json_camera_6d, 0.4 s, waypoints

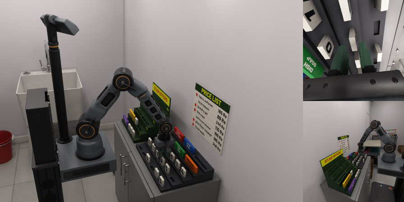R 65 296 1452, -5 90 43, -93 11 -34, 25. Base. Camera 978, 4 -91 -42
{"arm": {"position": [0.065, 0.296, 1.452], "rotation": [0.355, 0.417, -0.837, -0.934, 0.115, -0.339], "gripper": 0.025}, "base": [0.000, 0.000, 0.000]}

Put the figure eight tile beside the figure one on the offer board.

{"arm": {"position": [0.065, 0.327, 1.465], "rotation": [0.355, 0.413, -0.839, -0.934, 0.116, -0.338], "gripper": 0.025}, "base": [0.000, 0.000, 0.001]}
